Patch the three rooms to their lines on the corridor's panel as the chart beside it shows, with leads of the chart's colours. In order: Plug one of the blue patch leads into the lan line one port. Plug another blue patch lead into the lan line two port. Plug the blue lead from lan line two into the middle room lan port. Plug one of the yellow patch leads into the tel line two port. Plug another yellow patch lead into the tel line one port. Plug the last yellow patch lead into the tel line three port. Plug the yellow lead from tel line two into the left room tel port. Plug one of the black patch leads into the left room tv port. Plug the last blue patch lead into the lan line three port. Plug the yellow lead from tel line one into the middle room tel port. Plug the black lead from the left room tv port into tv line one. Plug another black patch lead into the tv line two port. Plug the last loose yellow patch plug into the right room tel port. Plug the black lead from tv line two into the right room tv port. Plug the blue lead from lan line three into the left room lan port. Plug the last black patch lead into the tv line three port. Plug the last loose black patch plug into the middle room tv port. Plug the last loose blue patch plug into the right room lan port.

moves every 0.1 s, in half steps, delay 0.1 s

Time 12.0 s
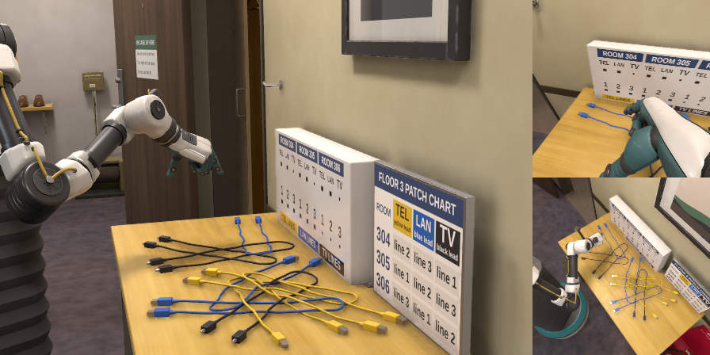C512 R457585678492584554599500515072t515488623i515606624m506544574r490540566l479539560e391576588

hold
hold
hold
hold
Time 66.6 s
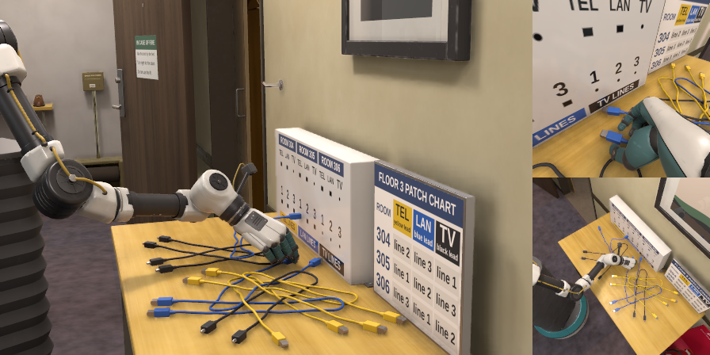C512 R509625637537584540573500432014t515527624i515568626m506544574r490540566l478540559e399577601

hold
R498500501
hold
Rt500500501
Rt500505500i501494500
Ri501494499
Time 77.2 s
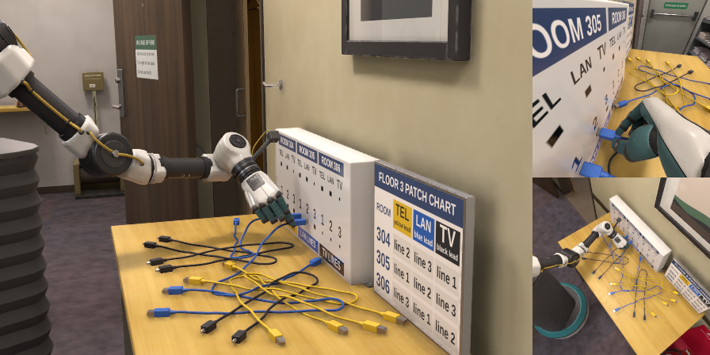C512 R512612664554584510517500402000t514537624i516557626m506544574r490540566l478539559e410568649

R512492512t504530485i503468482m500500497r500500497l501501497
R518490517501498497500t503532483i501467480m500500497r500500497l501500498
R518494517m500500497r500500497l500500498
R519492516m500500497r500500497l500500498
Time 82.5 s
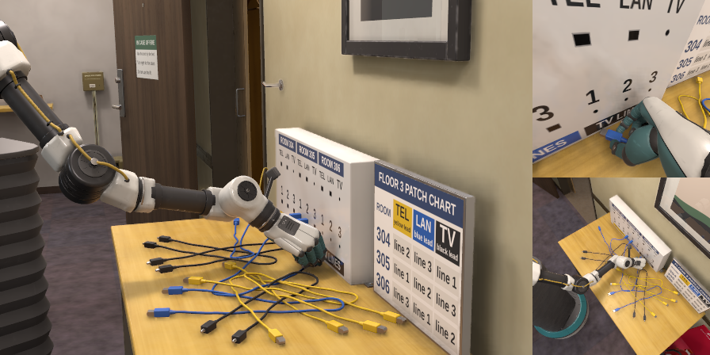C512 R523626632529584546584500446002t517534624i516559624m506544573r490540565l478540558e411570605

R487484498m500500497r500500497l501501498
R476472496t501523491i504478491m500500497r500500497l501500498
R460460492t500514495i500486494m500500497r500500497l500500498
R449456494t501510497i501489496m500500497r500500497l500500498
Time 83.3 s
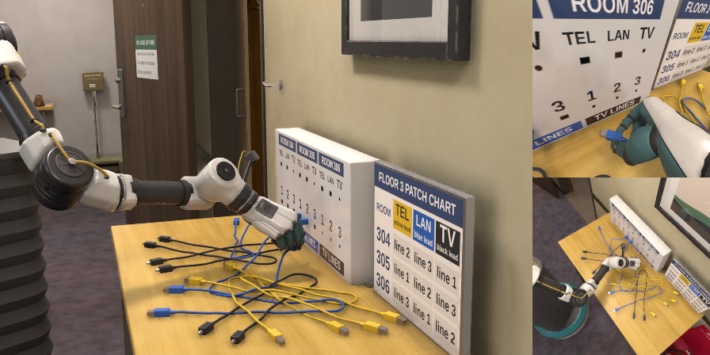C512 R512616630529584545584500446002t516535624i516559625m507544565r490540558l478541552e403569588

Rt501511496i502489496m500501498l500501499
Rt501511497r500501499l500501499
Rr500502499
hold
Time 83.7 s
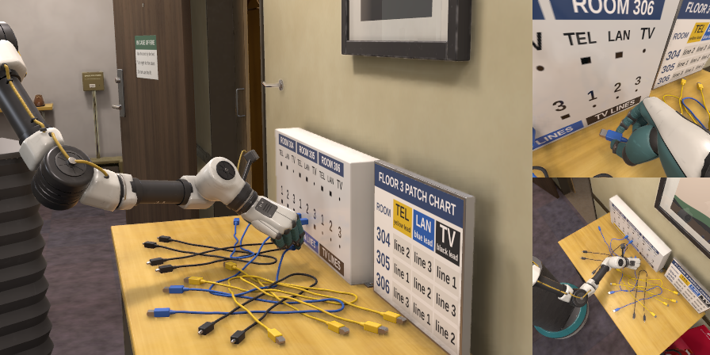C512 R512616631529584546584500446003t516534624i516559625m507545563r490541556l478542551e403568588

R495490503500502500500
R493480507500508500500
R486468516500514500500
R480458524500522500500
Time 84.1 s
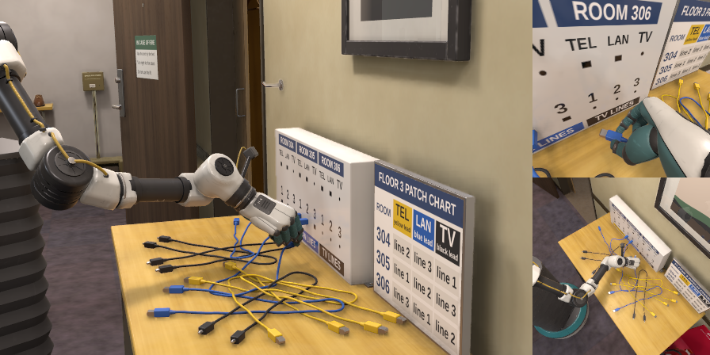C512 R511614631531584545582500443003t516534624i516559625m507545563r490543556l478542551e403568587

R474450535500528500500
R469442545500534500500t502513496i502488496
R469440552498538501500t502516494i502485494
R469440557498540501500t503519493i503482493
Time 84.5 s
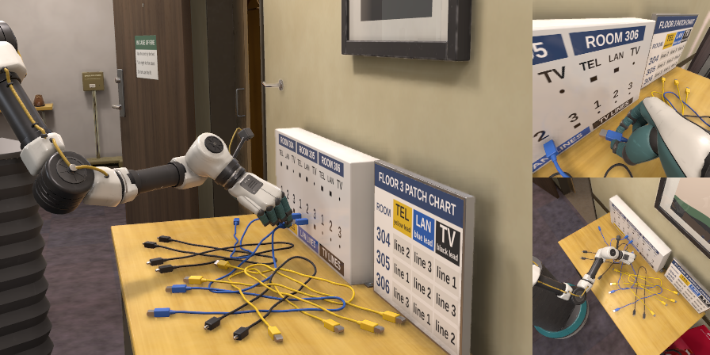C512 R506604638539584537569500428003t516534624i516559625m507545563r490543556l478542551e402572592

R473442559500538500500t503521492i503480492
R477442561500538500500t503523491i504477490
R487446562500538500500t504526489i505475488
R497452563500538500500
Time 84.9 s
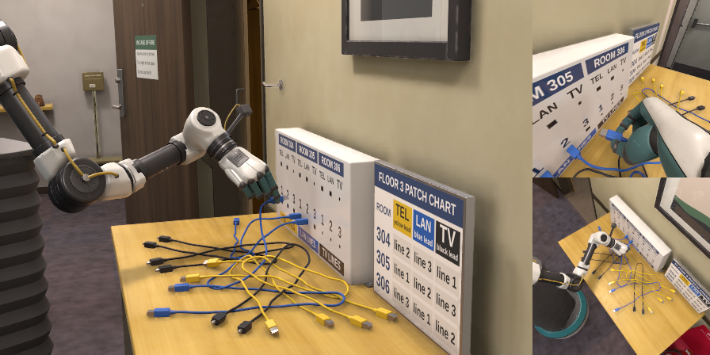C512 R502592649548584525547500412002t516535624i517559625m507545563r490543556l478542551e402578614

R510460562498532501500t504525489
R527472556498524501500
R536484543500516500500
R538494528
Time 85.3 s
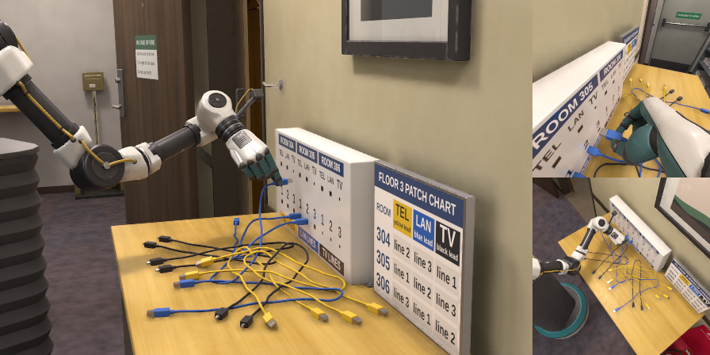C512 R506586661551585514527500404001t516535624i516559625m507545563r490543556l478542551e407573638

R527498514
Rt503518494i503482493
R500496500t503515495i503484494
Rt502510497i502489496m500500499
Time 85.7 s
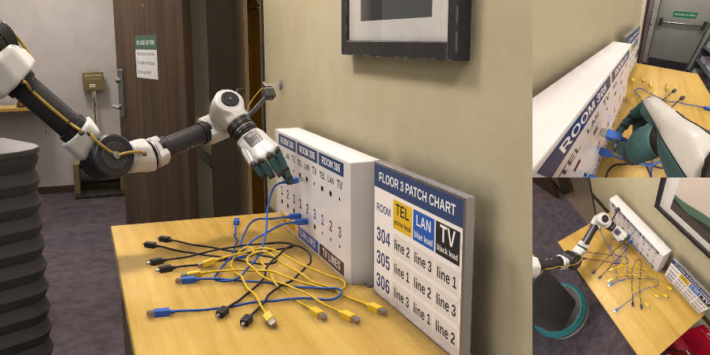C512 R511586663552584514526500403002t517535624i516559625m507545563r490543556l478542551e411568644

hold
hold
hold
hold
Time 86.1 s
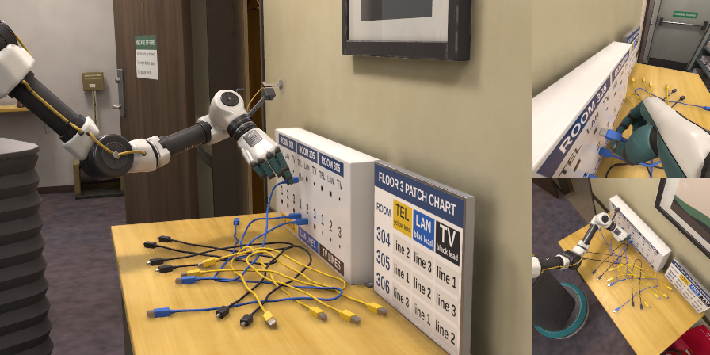C512 R511586663552584514526500403003t517534624i516559625m507545562r490543556l478542551e411568644

hold
hold
hold
hold
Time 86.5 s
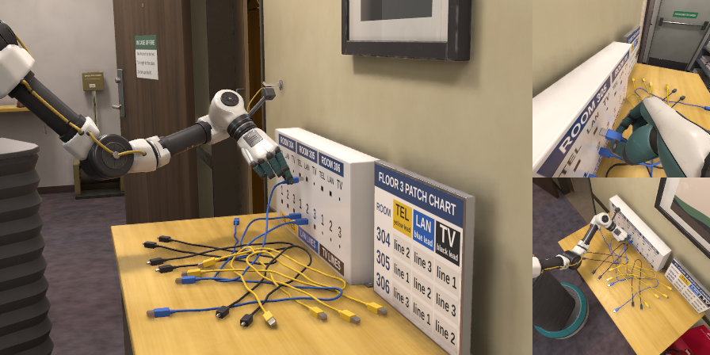C512 R511586663552584514526500403003t517534624i516559625m507545562r490543556l478542551e411568644

hold
hold
hold
hold
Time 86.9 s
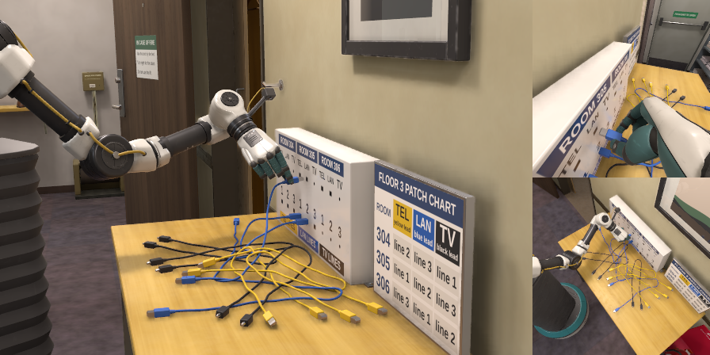C512 R511586663552584514526500403003t517534624i516559625m507545562r490543556l478542551e411568644

R502498503499502503500
R506500506499504506500
R508498505
R507496503
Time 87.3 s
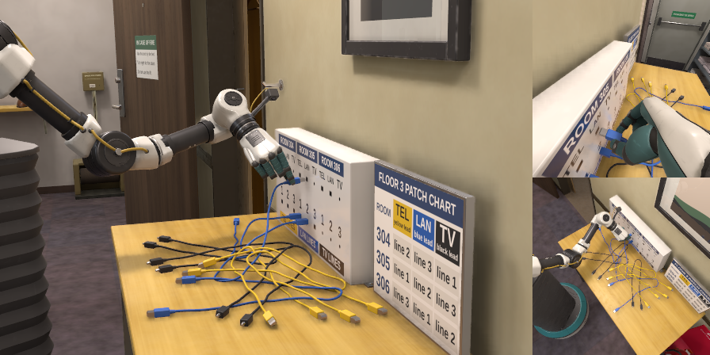C512 R512587664550586512524500403003t517534624i516559625m507545562r490543556l478542551e412567646

R506496501
R504496502
R504494502500502500500
R503492505
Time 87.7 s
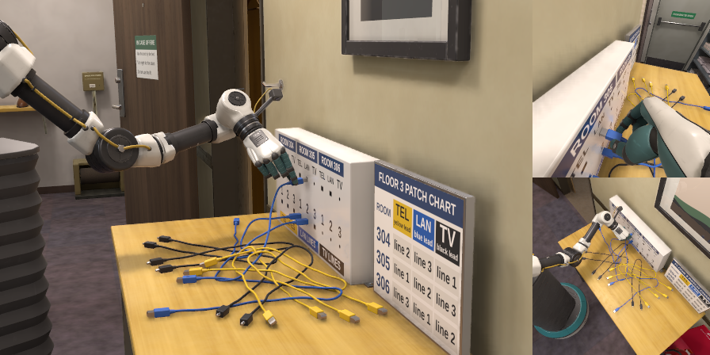C512 R513587664550586512524500403003t517534624i516559625m507545562r490543556l478542551e413565647

R504492507500504500500
R504492507500506500500t504514495i502486495m500500501
R504492507502506499500t504516494i502483494
R504492507502504499500t505519493i504481492
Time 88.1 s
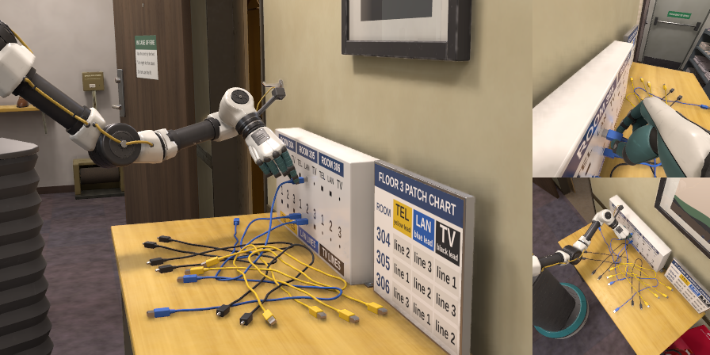C512 R514586665550586510521500402002t516535624i516560625m507545562r490543556l478542551e415563649

Rt505521492i504478491
Rt505523491i505475489
Rt505524490i504474488
hold
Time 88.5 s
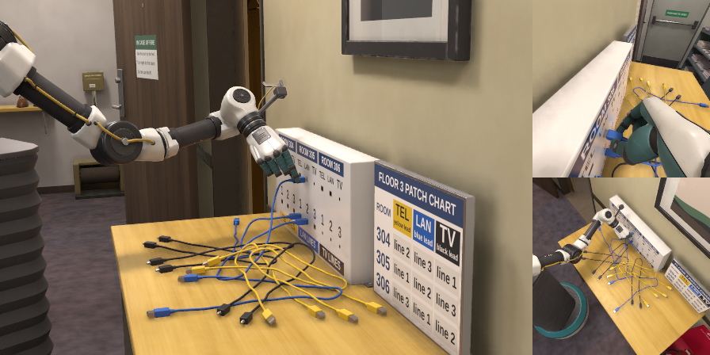C512 R515586665550586510519500402002t516536624i516559625m507545563r490543556l478542551e415562650

hold
hold
hold
hold
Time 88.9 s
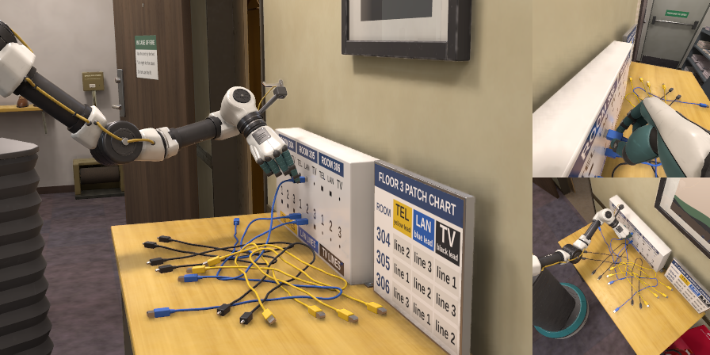C512 R515586665550586510519500402001t516536624i516559625m507545563r490543556l478542551e415562650

hold
R498496501500500500500t503516494i503483493
Rt501504499i501496499
R497498499t500498500i500501500
R496500498501502497500t500497500i500503500
R489502497501502494500
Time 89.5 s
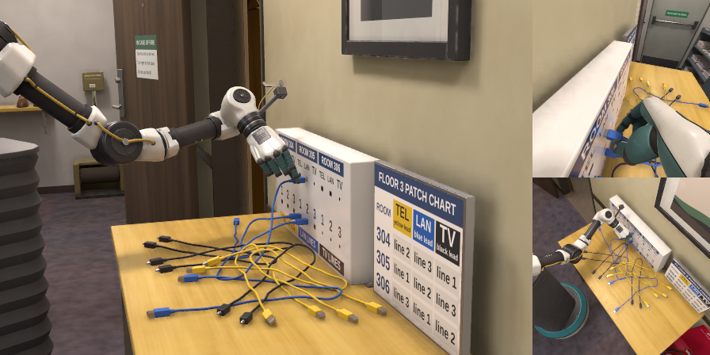C512 R515586665550586510519500402005t516533624i516562625m507545563r490543556l478542551e415562650

R481502495501502494500
R477502493
R478498495501502497500
R486498497t500498500i500499500m500499503r500499502l500499502
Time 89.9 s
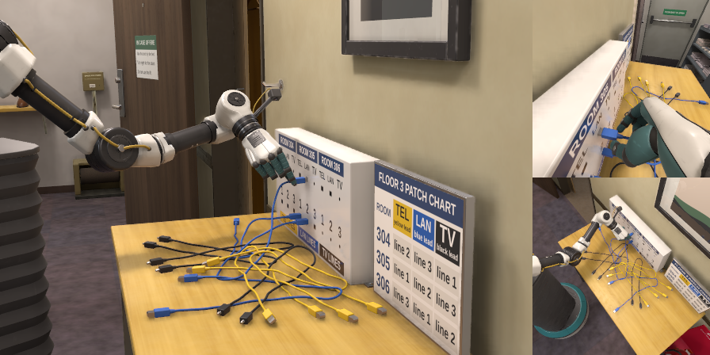C512 R512587664552585510518501402007t516532624i516563625m507545563r490543556l478542551e413565648

R493496500499500498500i499500500m500498504r500499503l500499503
Rt499498500m500499508r500500505l501498506
Rr500500505l501499503
R497496499m499500504r500499503l501498504
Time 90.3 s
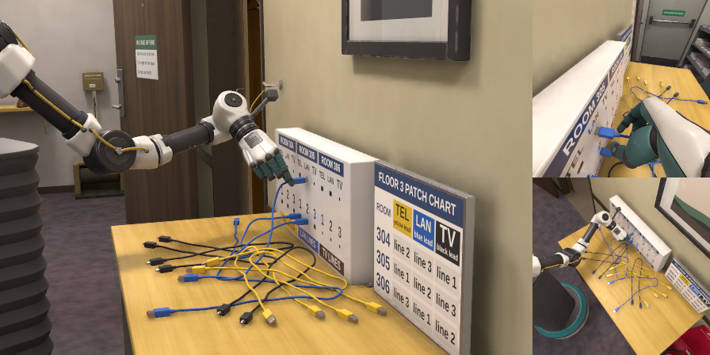C512 R511587664553584510518500402008t515530624i515563625m507543569r490542560l478540555e412566648

R498496497t500504500i501496500m499500504r500498505l500499504
R501496494
R501496494l500500502
R501496497t500503500i500496500
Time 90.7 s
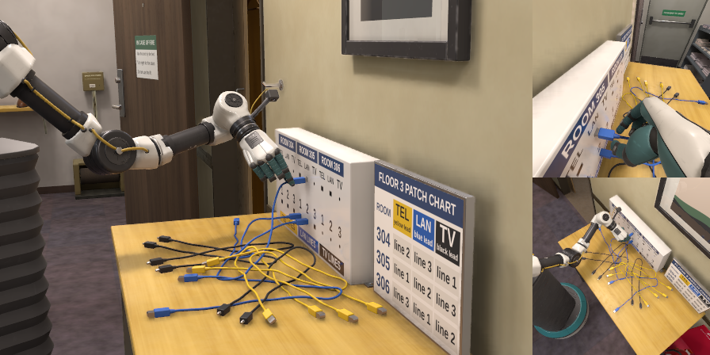C512 R512587663553584510518500402003t515533624i516560625m506543574r490540565l478539559e412566647

hold
R498496501t500498500i500496500
R499494503i500496500
R500494507t501509497i501491497m500500499r500500499l501500499
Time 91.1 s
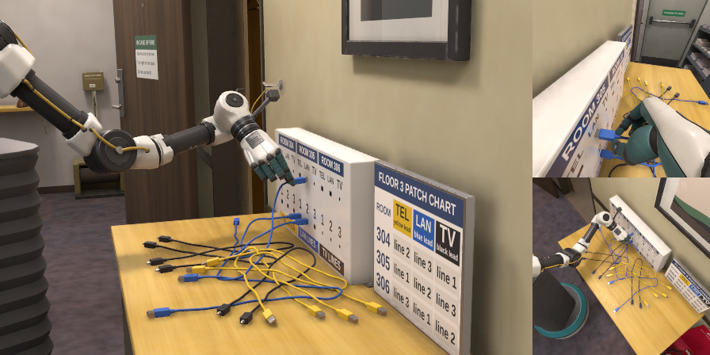C512 R512587663553584510518500402002t515533624i516557626m506543574r490540566l478539560e412566647

R503494512t502517495i503485494m500500497r500500497l501500497
R508492514t502520493i504481491
R514490515t503520493i504478489m500500497r500500497l501500497
R521492515t503522491i502474487m500500497r500500497l501500497
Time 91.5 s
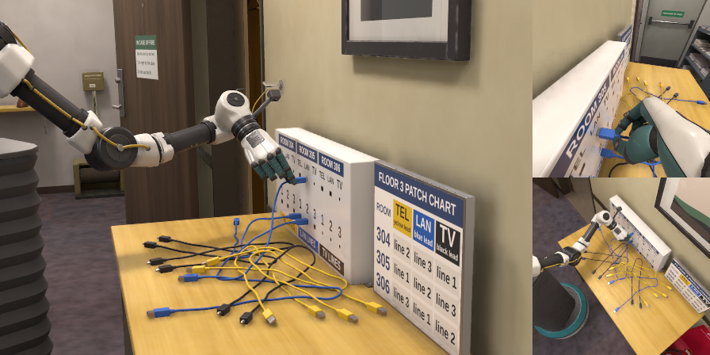C512 R512587664553585508517500401000t516540622i521557626m506543571r491540563l479539557e413565649

R523494519t502524489i500471485m500500497
R521496515t505527486i505468482m500500497r500500497l500500498
R517496513t506528485i506465480m500500497r500500497l500500498
R516496511502496496500t507528485m500500497
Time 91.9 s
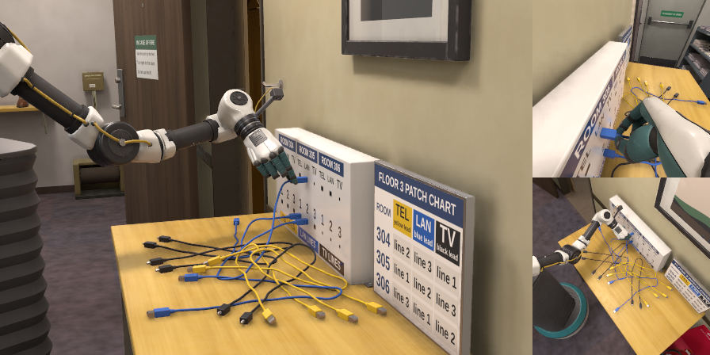C512 R513587665552585508516500401000t512542622i516557625m506544567r491540559l479539554e415562651

Rm500500497r499501498l500501498
hold
R517496513t507528485i508464480m500501498
R516496511t507528486i508465481r500501499l500501499
R509496506502498499500t505518492i505474488m500500501r500500501l500500501
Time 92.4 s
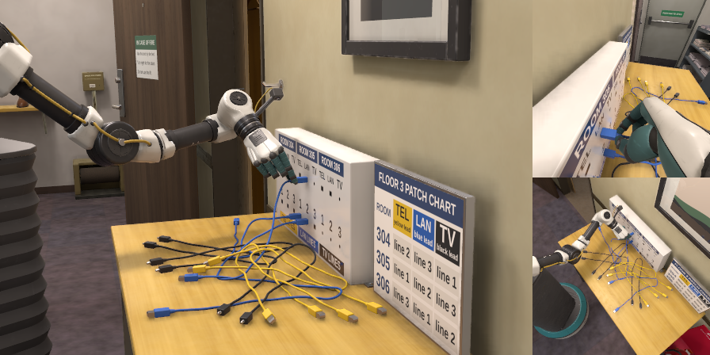C512 R513587665553585509517500401000t512542622i516558626m506544564r490540557l479540552e415562651

R501496502500500500500t503499500i501494497m500500504r500499504l500500503
R500496500t503485502i500509499m500499509r500499507l501499507
R497494499t502483502i499511500r500500506
R486484497t503482502i499512500m500501504l500499504
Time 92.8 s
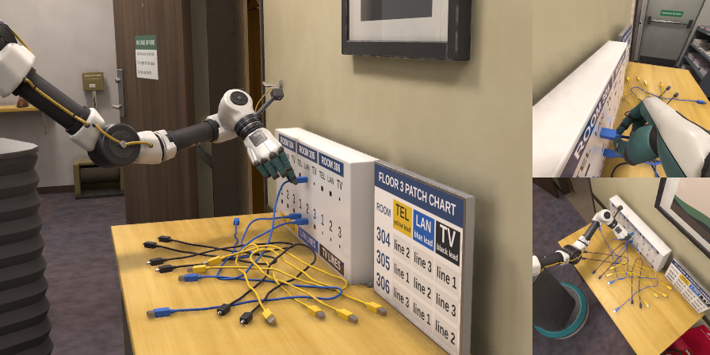C512 R514587665552585509516500401002t514535623i516561625m506544570r490540562l479540557e414563650

R473474491500498500500t501492501m500500502r500500502
R471474487499490510500t500499500i500501500m500500502r500500502l500500501
R476480484497482518500
R482488485497476525500
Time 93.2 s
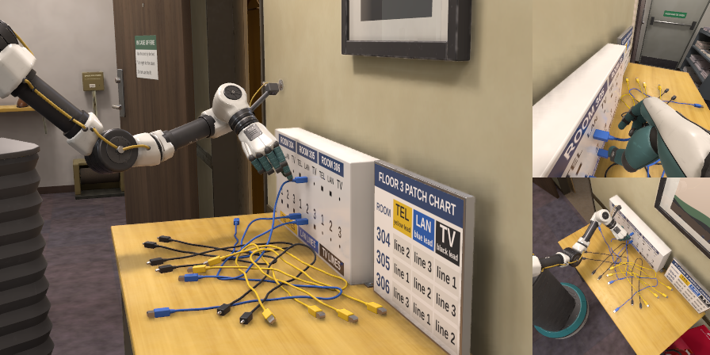C512 R510583663549587511521500402018t515524624i515570625m506544574r490540566l478539559e413566647

R483492484497474525500
R484492486499472524500i500499500
R483494484499472524500
R482496485499472524500
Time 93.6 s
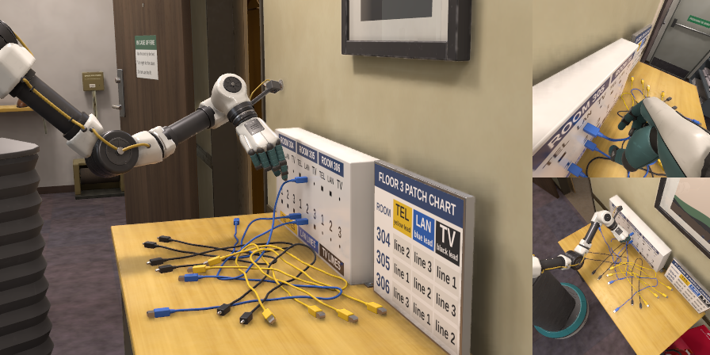C512 R506582660530594517538504408016t515525624i515569625m506544574r490540566l479539560e414566642

R484496486498470523500
R484498486499470522500
R484500486501470521500
R484502486500470519500
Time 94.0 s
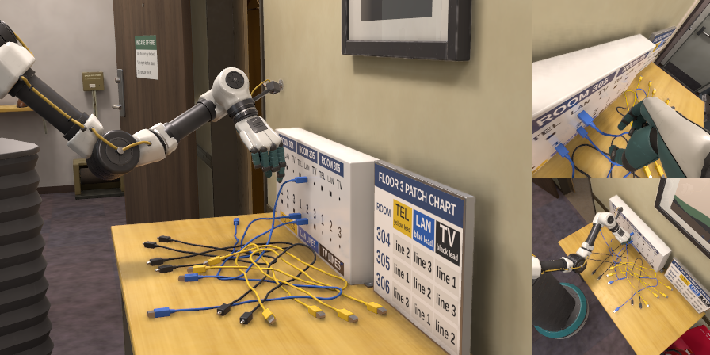C512 R502583657511597520556511418016t515525624i515569625m506544574r490540566l479539560e417566636

R486502485500468519500
R486502485502466518500
R486502485503466517500
R484504486503466517500
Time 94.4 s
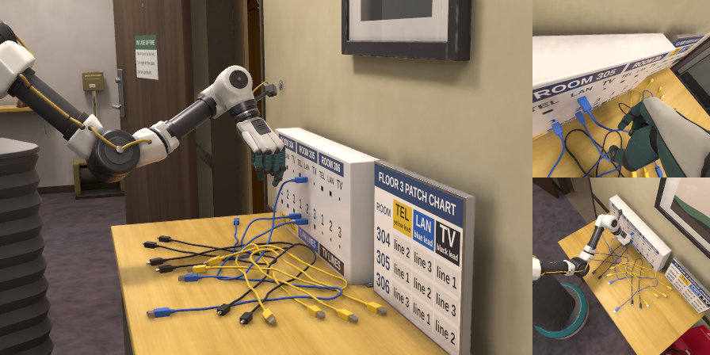C512 R499584654493598521571520433016t515525624i515569625m506544574r490540566l479539560e418565628

R484504486502466515500
R485504488503466512500
R485506488503466512500
R485506488505464511500
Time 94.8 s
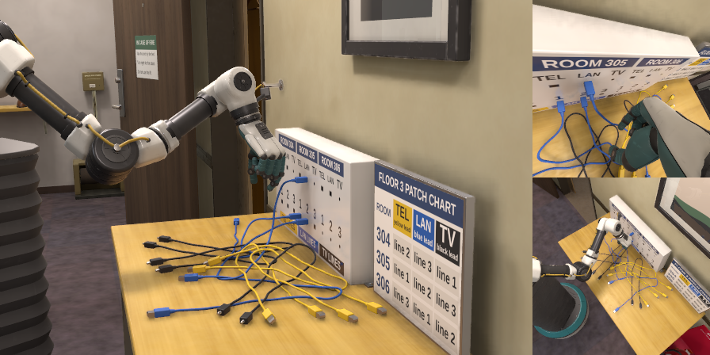C512 R496586652478596519583529452016t515525624i515569625m506544574r490540566l479539560e420564620

R485506488505464511500
R486506485505464509500
R485506488505464509500
R485508488507464507500
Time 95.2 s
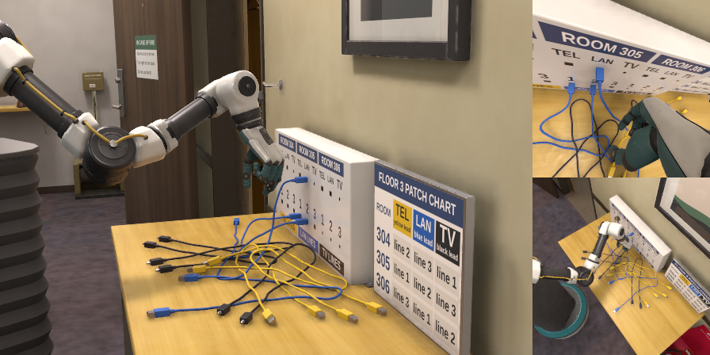C512 R493588649467593515590536475016t515525624i515569625m506544574r490540566l479539560e420562611

R485508488507464507500
R484508486508464505500
R485508488507464503500
R485510488507464503500
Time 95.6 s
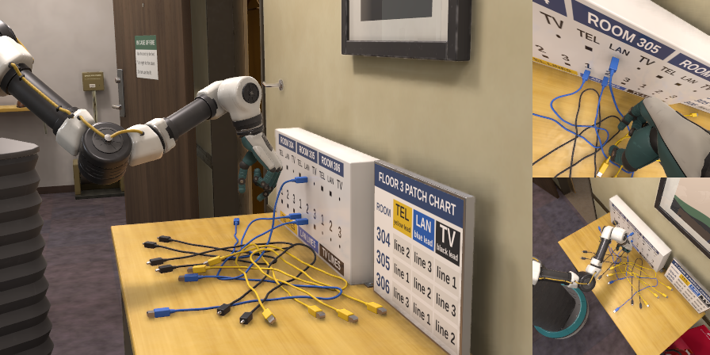C512 R490590646459591510591541501016t515525624i515569625m506544574r490540566l479539560e420559602

R484510489508462502500
R484510489508464502500
R485510488510464501500
R485510488510464501500
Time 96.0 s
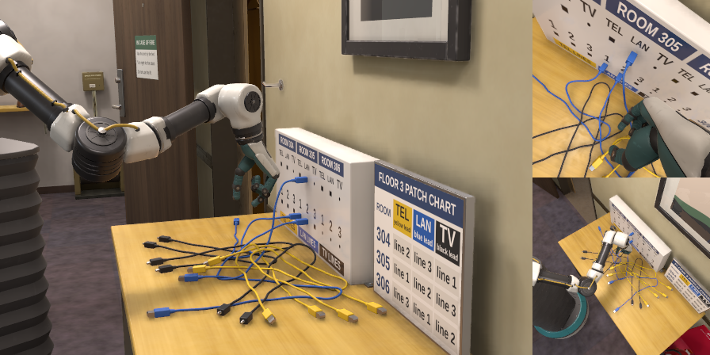C512 R488593643456590503587542527016t515525624i515569625m506544574r490540566l479539560e420556594

R484510486509464499500
R483512487511464498500
R484512489512462497500
R484512489511462495500
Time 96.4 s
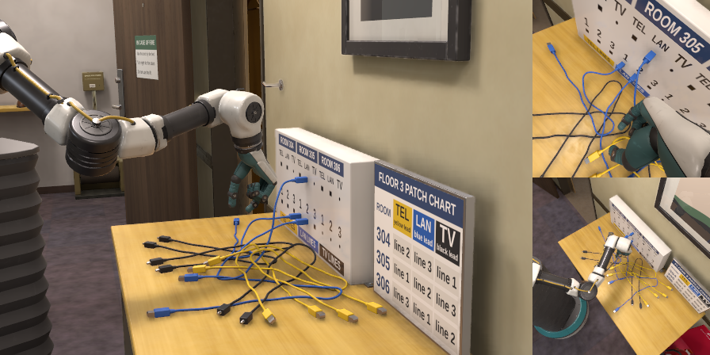C512 R485596640456590498577538552016t515525624i515569625m506544574r490540566l479539560e419552586

R485512488511464495500
R483512487513464494500
R484512486513464494500
R483514487513466494500
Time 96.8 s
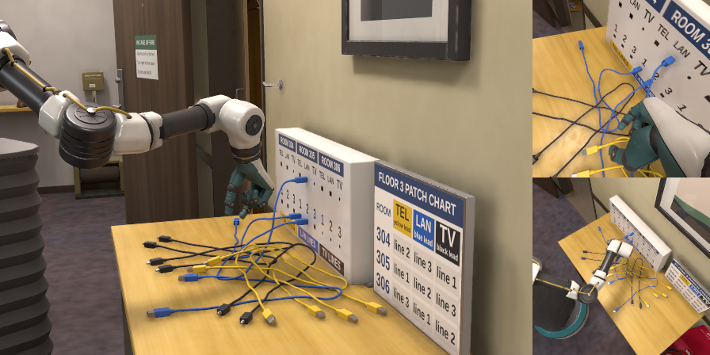C512 R482599637461592495561530573016t515525624i515569625m506544574r490540566l479539560e418547580

R484516489513468494500
R484516486514468492500
R484516486514468492500
R483518484515466491500
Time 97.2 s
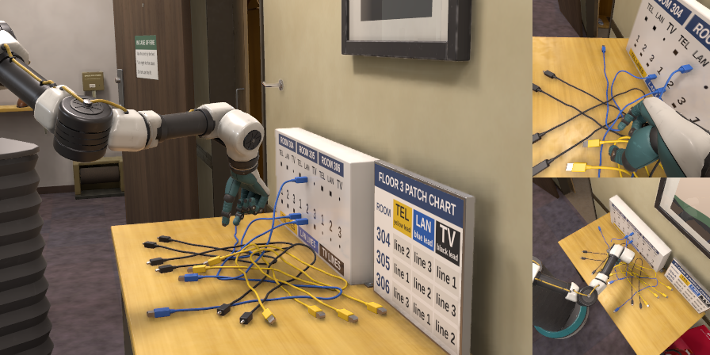C512 R479603634466594495544520588016t515525624i515569625m506544574r490540566l479539560e418544576

R482520485517466489500
R484520486517468489500
R484520486515470491500
R485522488514474492500
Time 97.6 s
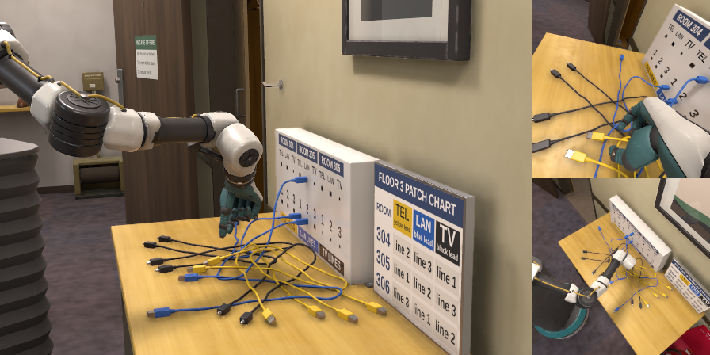C512 R477608632474596499523507597016t515525624i515569625m506544574r490540566l479539560e417541573

R486526490512480493500
R489528493507488496500
R491530494
R493520497
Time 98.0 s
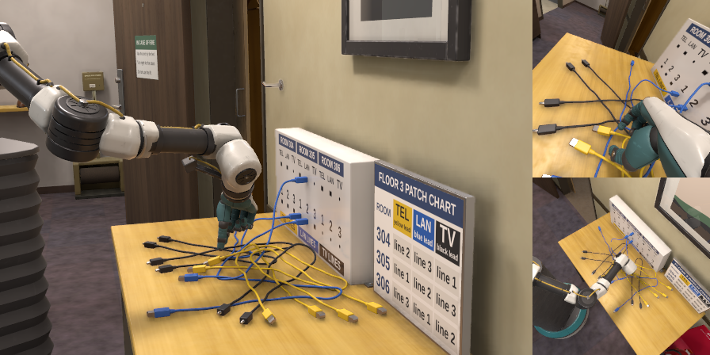C512 R475614630478597503511499599016t515525624i515569625m506544574r490540566l479539560e416543574

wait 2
R497496502
hold
R494500509500498500500
R489508521500492500500
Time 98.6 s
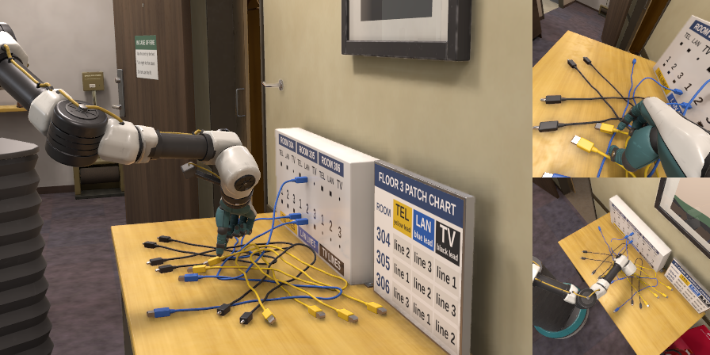C512 R475616629478597503511500599016t515525624i515569625m506544574r490540566l479539560e415545575

R486516530500488500500
R486520530500488500500
R490520522500490500500
R495520510
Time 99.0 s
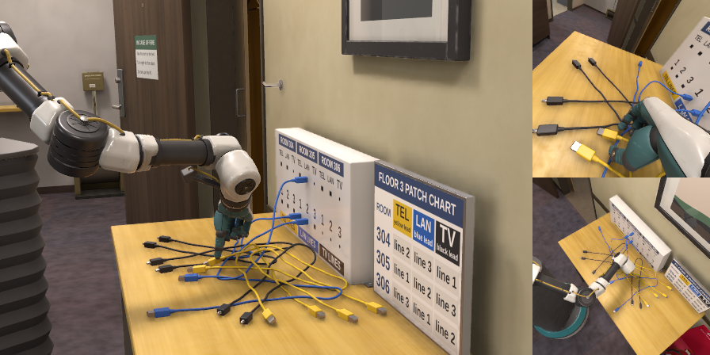C512 R472620634477597502505499600016t515525624i515569625m506544574r490540566l479539560e414552579

R497516502
R497510499
hold
R498498501
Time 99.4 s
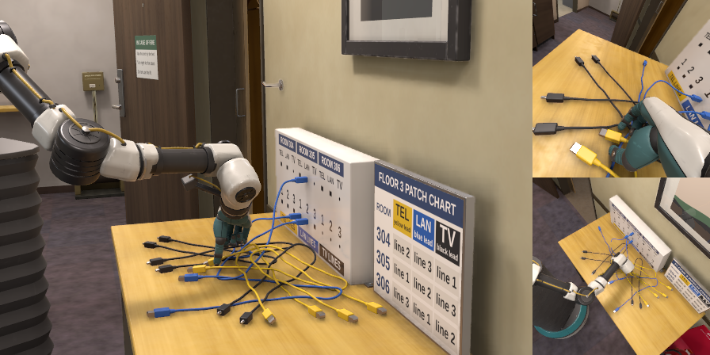C512 R472624635477597501502499600016t515525624i515569625m506544574r490540566l479539560e414555582

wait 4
R498498504
hold
hold
hold
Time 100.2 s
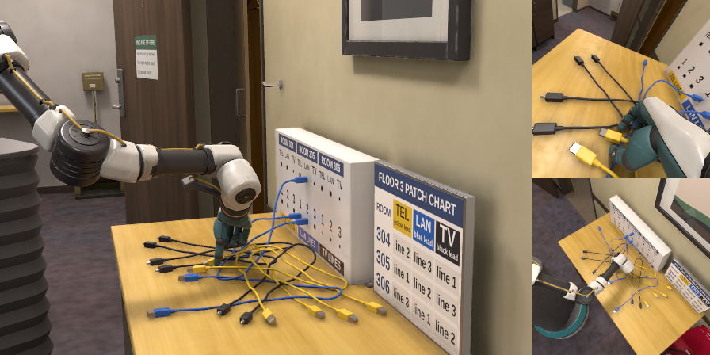C512 R472624635477597501502499600016t515525624i515569625m506544574r490540566l479539560e414556583

Rt500511500i501489500
hold
Rt500506500i500494500
Rt500507498i500493498m500500499r500500499l500500499
Rt501516494i502484493m500500497r500500497l500500497
